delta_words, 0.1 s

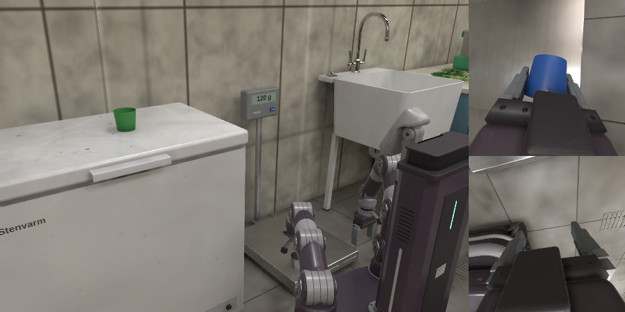R 564 976 1514, 0 100 -1, 82 1 58, 94. L 338 1103 1642, 39 76 51, 49 30 -82, 70. Camera 1284, 0 36 93, 100 0 0

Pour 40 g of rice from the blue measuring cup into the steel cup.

L right 3 down 2 away 2 tipnear 4 tipleft 7 close 9
